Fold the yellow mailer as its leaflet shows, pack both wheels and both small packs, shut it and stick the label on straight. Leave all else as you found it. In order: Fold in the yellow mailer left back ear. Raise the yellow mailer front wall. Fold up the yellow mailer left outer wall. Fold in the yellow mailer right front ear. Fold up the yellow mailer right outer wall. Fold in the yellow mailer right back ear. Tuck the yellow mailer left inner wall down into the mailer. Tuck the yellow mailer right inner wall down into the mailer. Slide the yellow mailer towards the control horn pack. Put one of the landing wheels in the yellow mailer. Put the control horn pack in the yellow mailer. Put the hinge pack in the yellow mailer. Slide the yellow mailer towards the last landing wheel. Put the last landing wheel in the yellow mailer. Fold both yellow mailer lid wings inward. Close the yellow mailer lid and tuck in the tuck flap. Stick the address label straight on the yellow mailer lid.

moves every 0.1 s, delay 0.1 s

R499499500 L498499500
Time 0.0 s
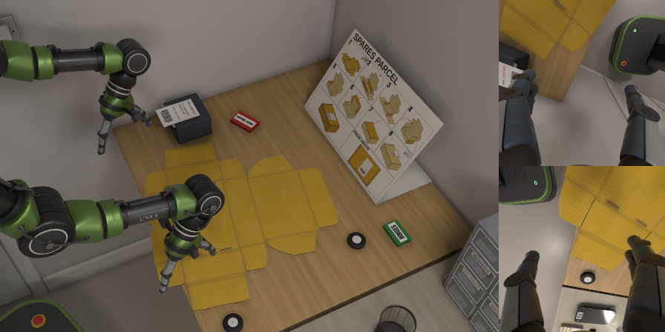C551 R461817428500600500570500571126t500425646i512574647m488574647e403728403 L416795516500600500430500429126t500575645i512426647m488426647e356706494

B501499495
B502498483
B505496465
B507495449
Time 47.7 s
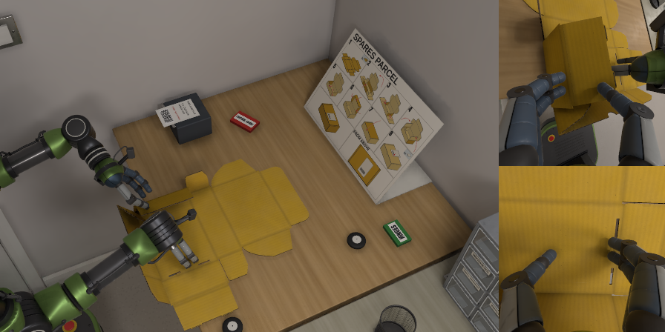C551 R455836454526596512551496414076t500453646i512546647m488546647e383785379 L429816480565574483516466407047t500533646i512468647m488468647e316786464

L457470512506494510500t500502500
L458467499508493512500
L462467487509492513500
L474475485507493511500t500498500
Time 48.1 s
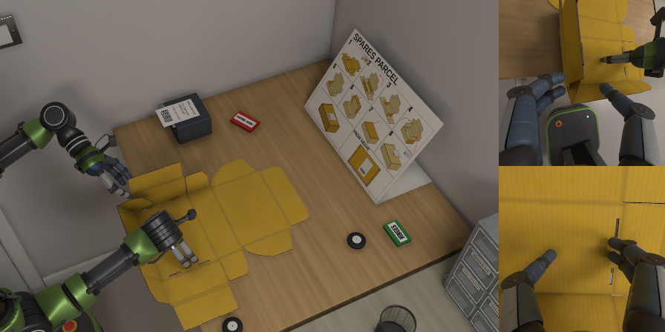C551 R455836454526596512551496414076t500453645i512546647m488546647e383785379 L416807484558581491524473407050t500535646i512468647m488468647e309784459

L486485490
hold
Rm500502502
hold
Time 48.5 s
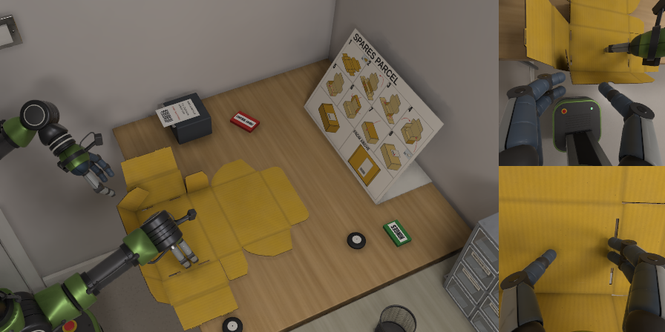C551 R455836454526596512551496414076t500452645i512546647m488546647e383785379 L409801480551586500532481407048t500534646i512468647m488468647e304783458

hold
hold
R499494498t500502500i500496500m500497501 L522506490503498507500
R499472495t500511500i500488500m500489500 L543512482506497513500
R499454485502497499500t500512500i500488500 L561518480509499517500
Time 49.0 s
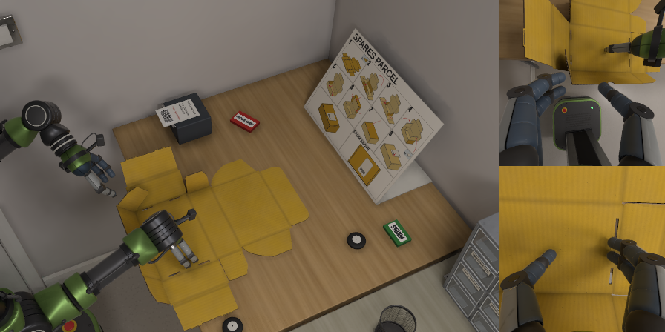C551 R455836453526596511552496414075t500453646i512544647m488545647e383785379 L411802479548588501533483407048t500533646i512468647m488468647e304783459

R498443473505495497500t500512500i500490500m500489499 L566522486509504516500
R493448459507494495500t500505500m500495500 L564527494509508515500
R489455449509493495500t500505499i500496499m500496499 L559531500508510513500
R483472441511495497500t500517495i500486497m500487497 L546536503506509509500
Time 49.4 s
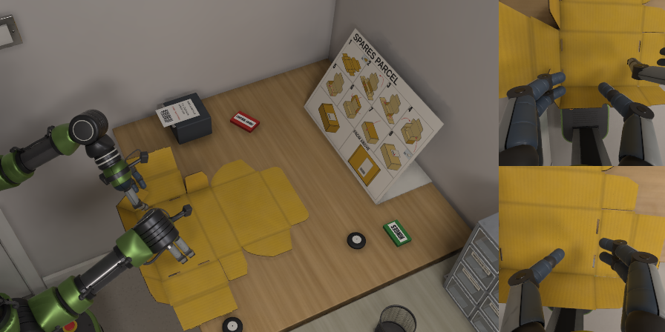C551 R454820445528594517556499417051t500465646i512533647m488533647e379786375 L432810476531595509531499405048t500533646i512468647m488468647e326786470

R477489436512496500500t500506499i500496499m500495499 L532539504504506506500
R472504433514497503500t500497501i500503501m500502501 L519541504
R469512434514498504500i500507502 L511541503
R469518437515499505500m500504501 L507541503
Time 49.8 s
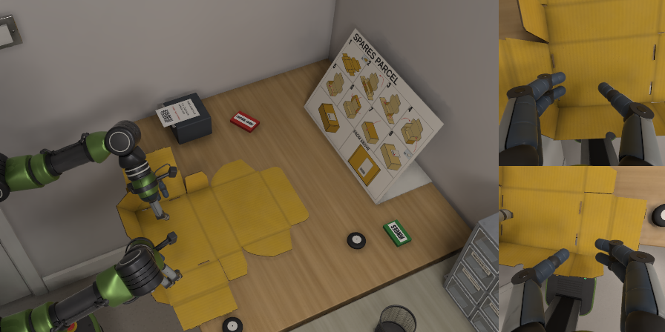C551 R448816426527591532559510420041t500471645i512529646m488529646e365786367 L443822477525596511524505403048t500533646i512468647m488468647e341785473

R472525443513499505500 L505540503
R483533462510500504500 L504533502
R494541481 L502526501
R503545497502500501500 L501519501
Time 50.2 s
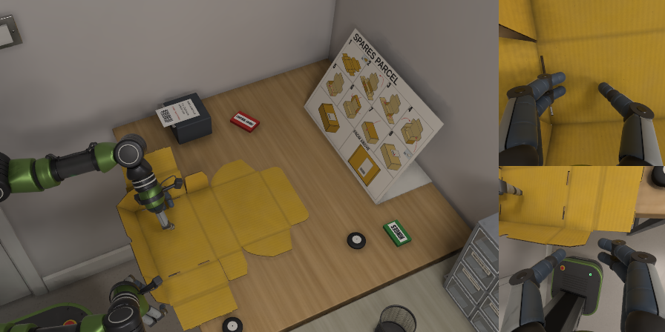C551 R440824410522587545559524423047t500467645i512532647m488531647e352784368 L444834478525596512524505403048t500533646i512468647m488468647e342785473

R506543504 L499515500
R505531505 L498512501
R503518503 L499512501
hold
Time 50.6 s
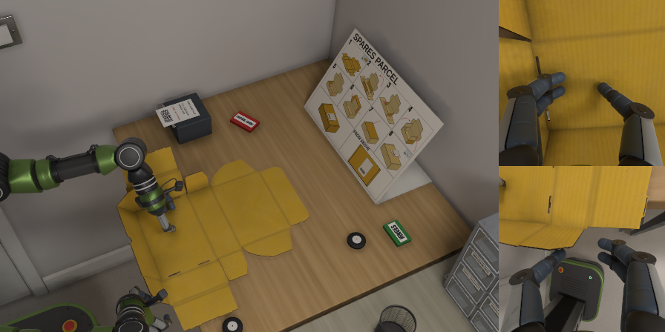C551 R441837410522586546559526424047t500467645i512532647m488531647e354785369 L445836478526596511524504403047t500532645i512468647m488468646e342785473

hold
Lm500501501
Lt500502501
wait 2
R502500502 Lm500502501
Lm500502502
Lt500503501
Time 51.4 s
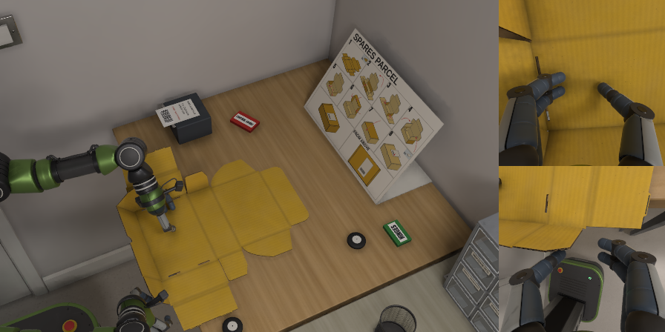C551 R441837410522586545559525423047t500467645i512532647m488531647e354785369 L445836478526596511524504403047t500532645i512468647m488468646e342785473

hold
hold
R512492504
R523484508
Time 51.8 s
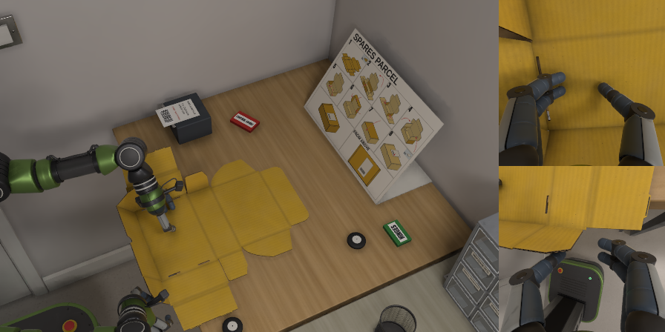C551 R442837411522586545559525423047t500467645i512532647m488531647e355785368 L445836478526596511524505403047t500533645i512468647m488468646e342785473

R530476517 Lt500502502
R527475527
R517477537
R506482543
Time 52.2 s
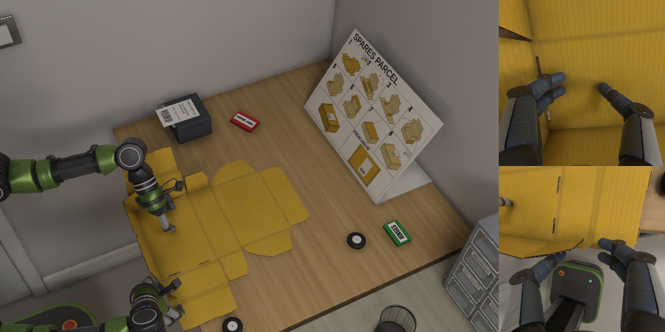C551 R450830416522586545559525423047t500468645i512532647m488531647e362786368 L445836478526596511524505403047t500532646i512468647m488468647e342785473

R492491545 Lt500503501
R481499543
R471508535t500497501 Lt500504501
R468514525
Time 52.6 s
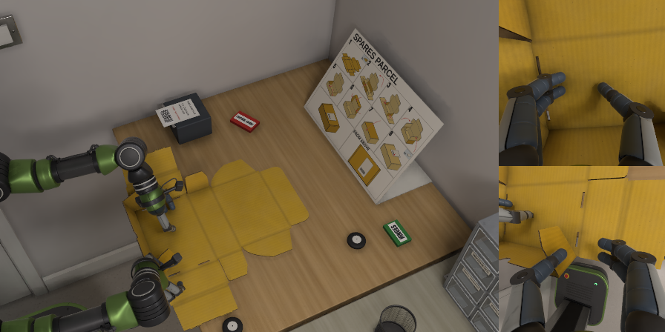C551 R448827429522587545559525423046t500469645i512532647m488531647e364786367 L445836478526596511524505403047t500532646i512468647m488468647e342785473

R475513514
R488507505t500498500
R511496492
R530488480500500499500
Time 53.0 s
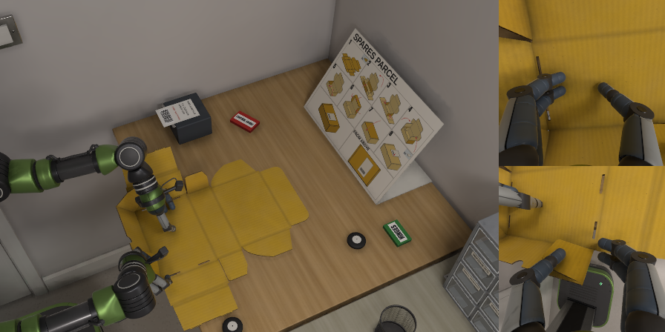C551 R440830434522586545559525423048t500466646i512532647m488531647e359785364 L445836478526596511524505403047t500533646i512468647m488469647e342785473

R538486470497499496500
R534490465493498492500
R527495465489496488500t500501500
R521498467486495484500
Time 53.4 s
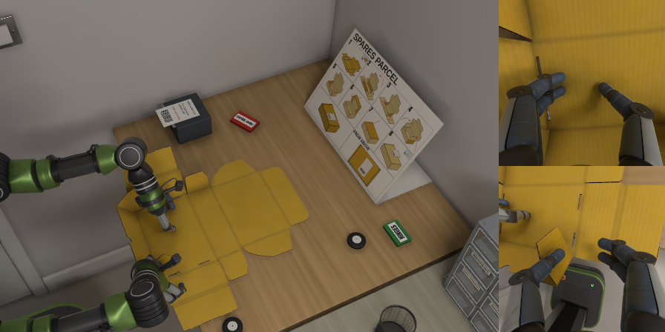C551 R451826425526587543561519423049t500466646i512532647m488531647e364786367 L445836478526596511524505403047t500533646i512468647m488469647e342785473

R516500470484494483500
R512500472483494483500t500501500 Lm500500501
R509501474481494484500
R505501476480494485500
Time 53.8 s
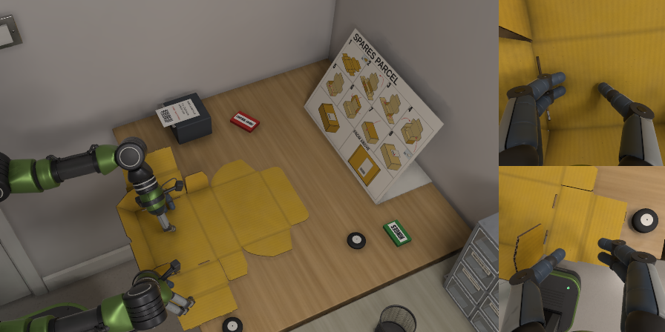C551 R456826415540587530568495426048t500467646i512532647m488531647e363786368 L445836478526596511524505403047t500533646i512468647m488468647e342785473

R502502478479494487500 Lt500504501
R499502479478494488500
R497502480478494490500
R495503481477494490500
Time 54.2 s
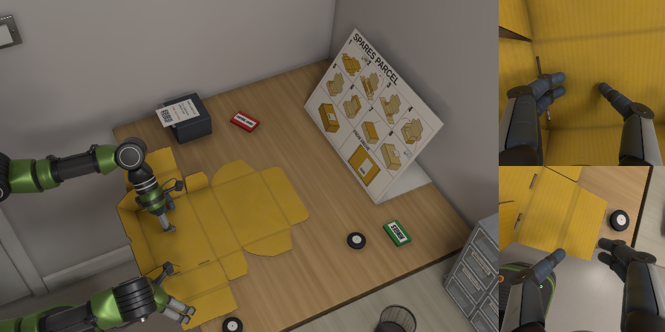C551 R457827407551585514570469435048t500467646i512532647m488531647e359786366 L445836478526596511524505403047t500533646i512468647m488468647e342785473

R494505483477494491500
R494509484477495491500
R494520485479495492500
R498532487482496493500
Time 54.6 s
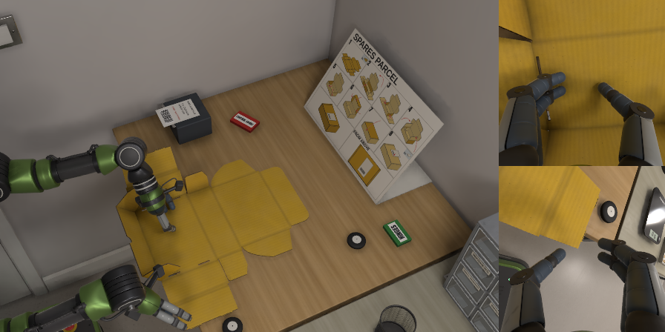C551 R455828401559581497569447450048t500467646i512532647m488531647e355785363 L445836478526596511524505403047t500533646i512468647m488468647e342785473

R507538494488497496500 Lm500500501
R520535503
R531523512
R535511515 Lm500499500
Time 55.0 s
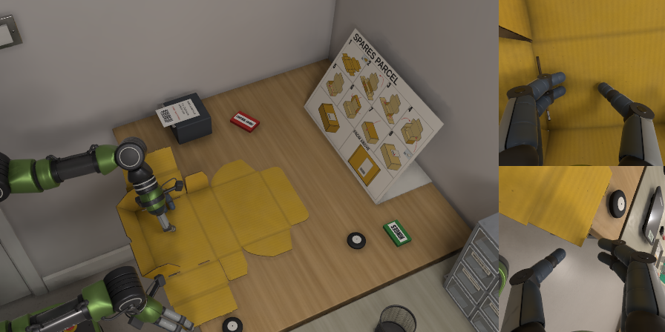C551 R459840399563576488568438460048t500467646i512532647m488531647e358785363 L445836478526596511524505403047t500533646i512468647m488468647e342785473

R527503512
R516500507
R506500503 Lm500500501
Lt500505501
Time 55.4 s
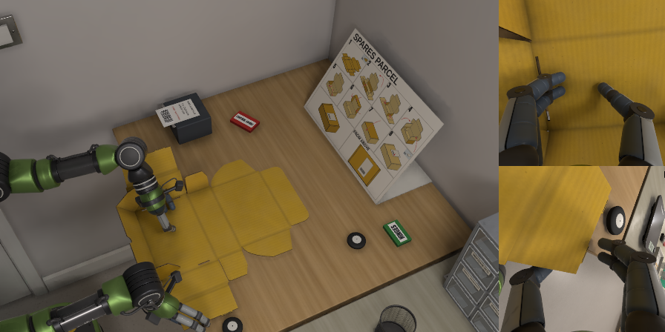C551 R466841402563577488568438460048t500467646i512532647m488531647e364786366 L445836478526596510524504403047t500532645i512468647m488468646e342785473

hold
hold
R501483501
R501466501
R501451505501500500500t500501499 Lm500500502
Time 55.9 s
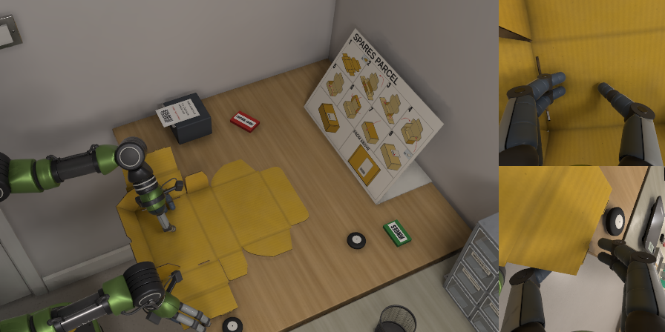C551 R466840402563577488568438460048t500467646i512532647m488531647e364786366 L445836478526596511524504403048t500533645i512468647m488468646e342785473

R500448509504501502500
R498451512510503505500
R497457513517505508500
R496467512523506511500t500501500
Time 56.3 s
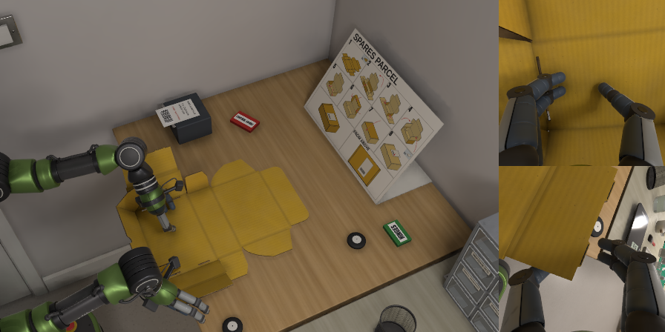C551 R465824405562578491568441458048t500467645i512532647m488531647e366786367 L445836478526596511524505403048t500533645i512468647m488469646e342785473

R496476511527507513500 Lm500499502
R495484511528507513500 Lt500504502
R495488512528507514500
R494491514528507513500t500500501
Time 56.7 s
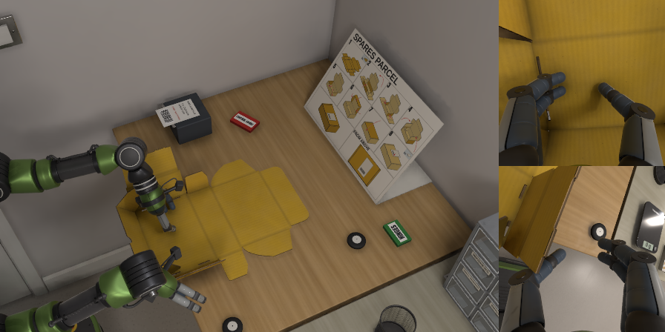C551 R463816408552585508571463440047t500467645i512532647m488531647e369786369 L445836478526596511524505403048t500533645i512468647m488469646e342785473

R493492516528507513500
R491494518528507513500
R490496519528507513500 Lt500505501
R489498522529507513500
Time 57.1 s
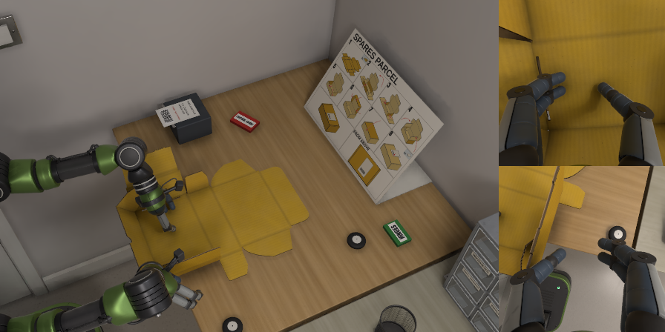C551 R461813414541586531569493428047t500468646i512532647m488531647e369786369 L445836478526596511524505403047t500533646i512468647m488468647e342785473

R487500524528507513500
R485501530524506511500
R484501535518504508500
R481504542511502505500
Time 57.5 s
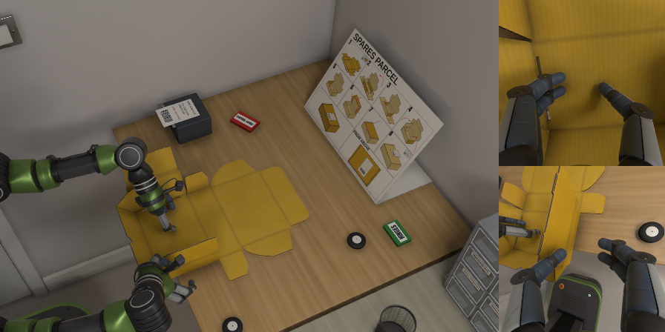C551 R456812421533578554562525426046t500468646i512532647m488531647e365786368 L445836478526596511524505403047t500533646i512468647m488469647e342785473

R480507547t500499500
R479514549 Lm500498501
R480518546t500498500
R485515533
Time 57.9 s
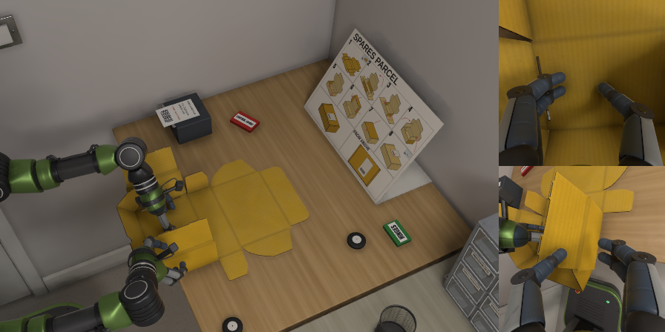C551 R450814435530574560559535427046t500469646i512532647m488531647e361786367 L445836478526596511524505403047t500533646i512468647m488469647e342785473

R493508515t500496500
R506497487
R517489464t500496500 Lt500506501
R524485450496500499500
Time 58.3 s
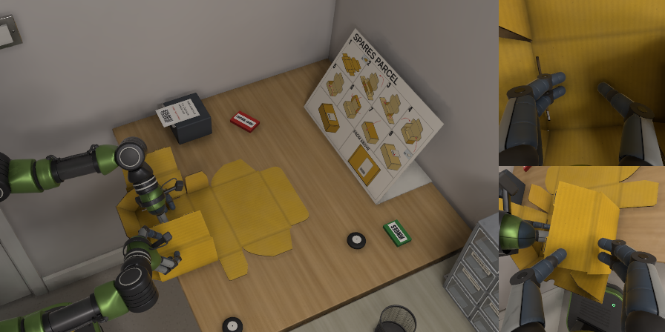C551 R447817442530574560559535427047t500467645i512532647m488531647e360786365 L445836478526596511524505403047t500533645i512468647m488468646e342785473

R525486449492499497500
R523491454486497494500
R520495461481495492500
R518498466478495490500t500501500
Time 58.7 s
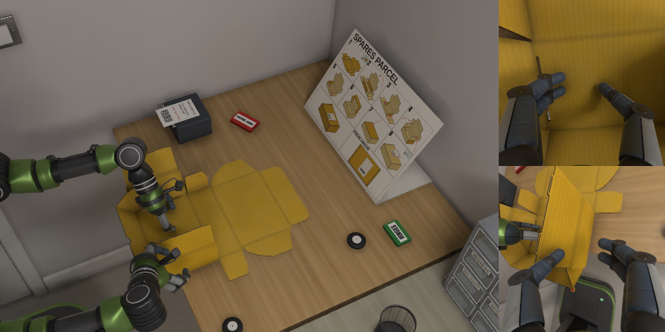C551 R454812427532576556561529426049t500465645i512532647m488531647e363786368 L445836478526596511524505403048t500533645i512468647m488468646e342785473

R518500468478495491500 Lt500505502
R523503468489499499500
R530506467502503508500t500501500
R535509466514507517500
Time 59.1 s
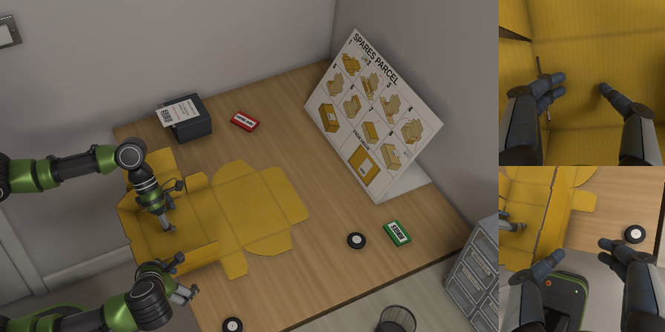C551 R460812416537584541567507426048t500466645i512532647m488531647e368786369 L445836478526596511524504403047t500533646i512468647m488468646e342785473

R536509467520509520500
R527506475516507516500 Lt500506501
R515503486510505510500 Lm500498502
hold
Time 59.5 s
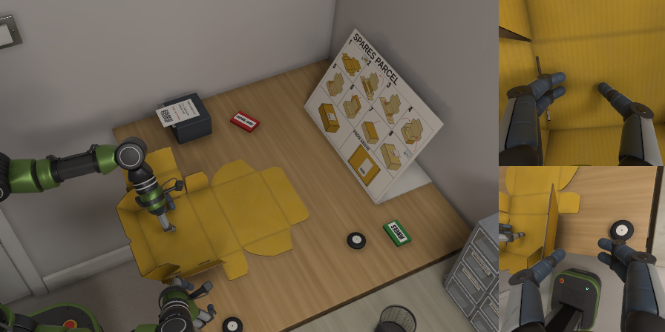C551 R470815406525581553557532424048t500467645i512532647m488531647e381786368 L445836478526596511524504403047t500532646i512468647m488468646e342785473

R501501500 L498512501
hold
hold
R519499512498499505500 L498508494500499500500t500515500i500492500m500488501
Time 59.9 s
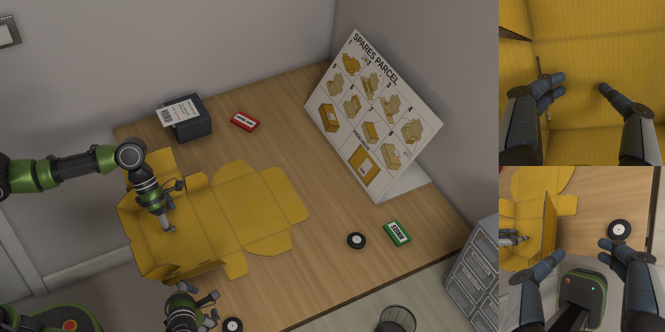C551 R471815404523580555554537424048t500467645i512532647m488531647e383785368 L445836478526596511524505403048t500533646i512468647m488469647e342785473

R538497523497499510500 L497505489500498500500t500524499i500486500m500479500
R555494533497499515500 L497501483499498500500t500526499m500476500
R560494536497499517500 L496497481499497501500t500521499m500478500
R559495538497499518500 L495493480499497500500t500513499m500485499
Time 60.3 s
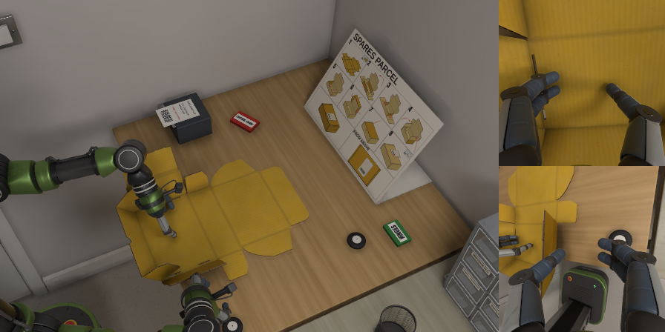C551 R480815410515583554552539424048t500467645i512532647m488531647e395783368 L445836475526596511526504403076t500549645i512457647m488455647e341785472

R552499540497498517500 L492490479t500502500i500502500m500496499
R533512542500498515500 L484491480500498499500t500478501i500512499m500517500
R512527544504498513500 L478496482t500495501i500499500m500503500
R491540542507498511500 L473503484t500495500m500505500
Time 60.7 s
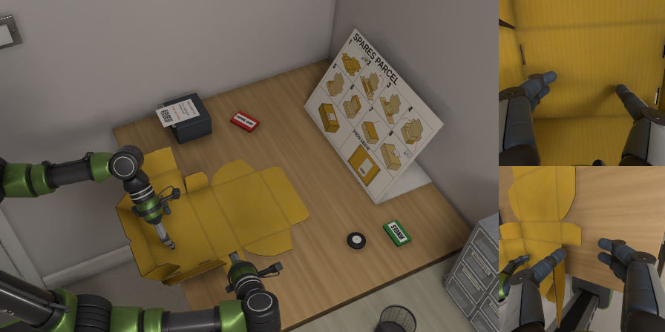C551 R497815422497586552545547424048t500467645i512532647m488531647e420772373 L443834469525596511528504404086t500555645i512458646m488447646e338785471

R480543538508499508500 L472507486t500499500m500501500
R481533526506499505500 L478512490
R487519515 L487514495t500497500
L495511498
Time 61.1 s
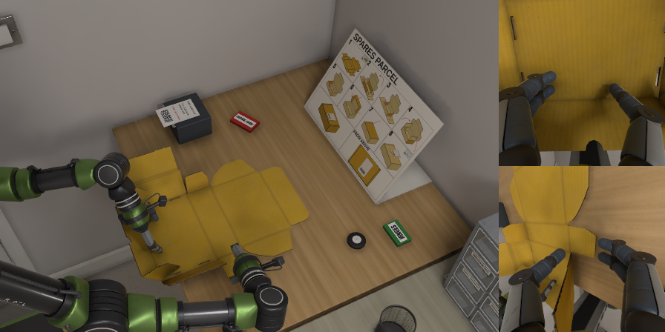C551 R494827435487581558541557429048t500467645i512532647m488531647e426768378 L435836464526596512529504404078t500548646i512454647m488452647e329786470

Lm500501500
hold
R499500500 Lm500502500
L498502501499500500500
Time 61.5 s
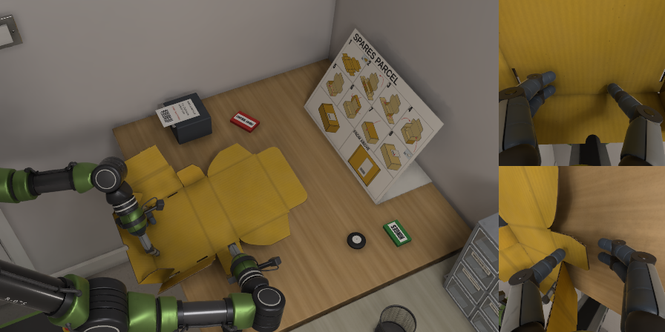C551 R493829436486580559541558430048t500467645i512532647m488531647e426767378 L434838464526596512529504404077t500547646i512454647m488452647e328786470

hold
hold
L499502500
hold
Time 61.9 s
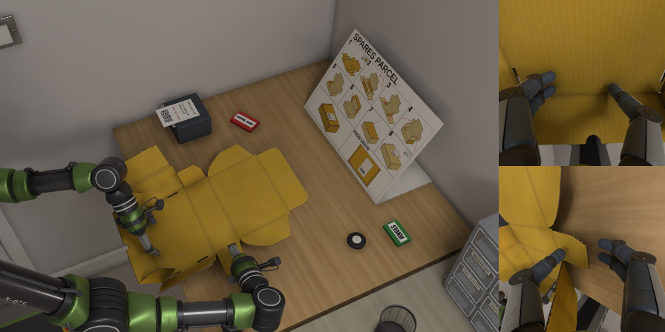C551 R493829436486580559541558430048t500467645i512532647m488531647e426767378 L434838464526596512529504404077t500547646i512454647m488453646e328786470

Lm500502501
R498498500
hold
Lm500503500
R498499500 Li500499500
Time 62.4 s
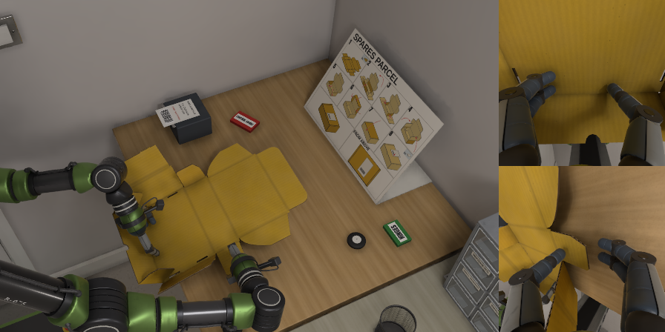C551 R492829436486580558541558430048t500467645i512532647m488531647e426768378 L434838464526596512529504404077t500547646i512454646m488453647e328786470

hold
hold
hold
R495498507
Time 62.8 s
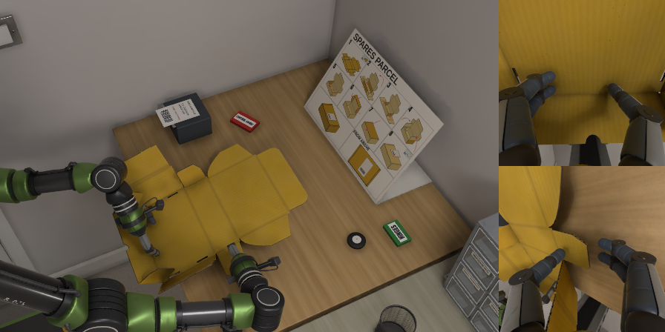C551 R492829436486580558541558430048t500467645i512532647m488531647e426768378 L434838464526596512529504404077t500547646i512454646m488453646e328786470

R492497515 Lm500504501
R489497522
R489499524 L499500501
R492504519 L500493500
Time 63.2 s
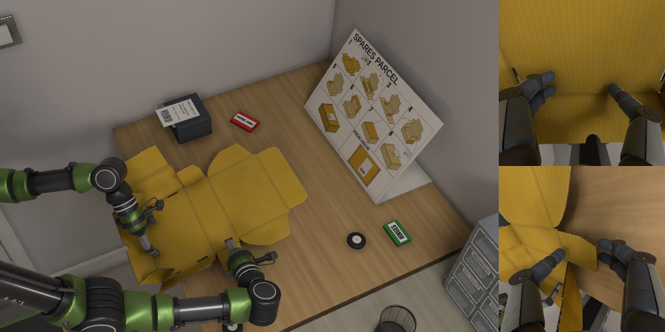C551 R490828441486580558541558430048t500467645i512532647m488531647e423769380 L434838464525596512529504404077t500547646i512453646m488453647e328786470

R497509511 L503485501499499500500
R499510505 L512481504i500501500
R500508501 L522483510m500501500
L533488515m500498499
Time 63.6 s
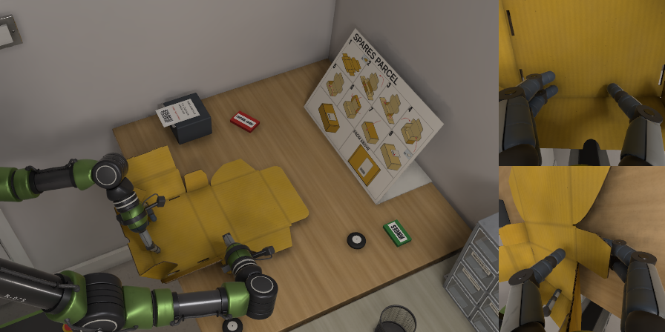C551 R489831444486580558541558430048t500467645i512532647m488532647e424769381 L436834464525596511530504405075t500547646i512453646m488456647e329786470

R500502500 L538495518
Ri500499500 L532505515
L522515510m500498500
L510521505m500499500
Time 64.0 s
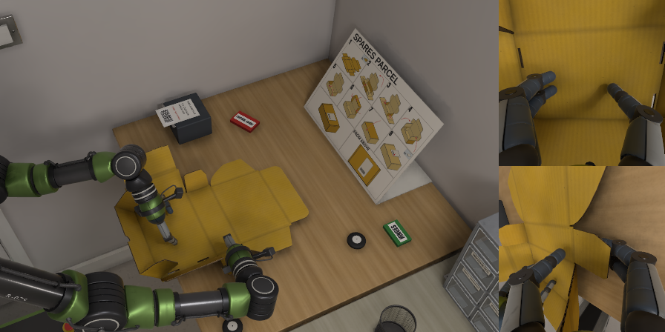C551 R490832444486580559541558430048t500467645i512532647m488532647e425768381 L447833469525596511530503405076t500547646i512454646m488455646e340785471

L504521502
Ri500499499 L500516501
hold
Ri500498499
